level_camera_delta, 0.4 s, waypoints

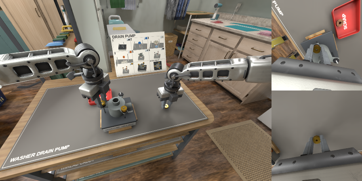R 162 433 360, 0 100 0, 97 0 25, 23. L -146 341 301, 0 100 0, 36 0 93, 23. Base. Camera 467, 0 67 74, 100 0 0

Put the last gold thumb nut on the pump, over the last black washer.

R500482500500500500477 L500502500500595500477 B500500500
